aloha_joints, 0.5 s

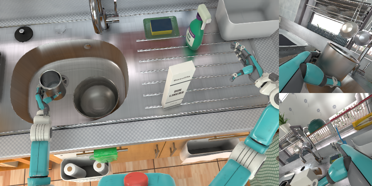R joints 64 51 5 69 95 -75 48, 419 -293 1068, 29 95 -7, 96 -30 0, 63, tips 10 -25 70, 14 87 70, 2 88 71, -8 88 69, -21 83 54. L joints 29 40 -15 80 34 -11 89, 498 253 851, 76 -64 -13, -65 -75 -9, 63, tips 10 1 83, 13 -72 80, 2 -72 82, -9 -71 79, -19 -68 68. Torso joints 409. Camera 102 -11 1676, 38 -4 -92, -11 -99 0
[0.513, 0.692, -0.259, 1.393, 0.599, -0.190, 1.559, 1.00, 0.010, 0.001, 0.083, 0.013, -0.072, 0.080, 0.002, -0.072, 0.082, -0.009, -0.071, 0.079, -0.019, -0.068, 0.068, 1.111, 0.888, 0.085, 1.206, 1.665, -1.308, 0.831, 1.00, 0.010, -0.025, 0.070, 0.014, 0.087, 0.070, 0.002, 0.088, 0.071, -0.008, 0.088, 0.069, -0.021, 0.083, 0.054, 0.409]

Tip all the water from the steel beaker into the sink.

[0.509, 0.872, -0.335, 1.162, 0.699, 0.034, 1.564, 0.77, 0.011, -0.038, 0.077, 0.013, -0.055, 0.083, 0.003, -0.056, 0.083, -0.008, -0.062, 0.081, -0.020, -0.067, 0.068, 1.112, 0.888, 0.084, 1.205, 1.664, -1.308, 0.831, 1.00, 0.010, -0.025, 0.070, 0.014, 0.087, 0.070, 0.003, 0.087, 0.072, -0.008, 0.088, 0.069, -0.021, 0.084, 0.054, 0.409]
